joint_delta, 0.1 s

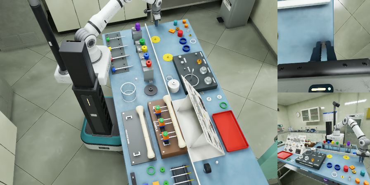R joints 40 64 68 0 47 33, 580 -431 21, 0 0 -100, 95 30 0, 12. Torso joints 614. Base. Camera -1108 -520 1466, 56 10 -82, 10 -99 -5

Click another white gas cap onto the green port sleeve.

R502456529500515498488 B500500500
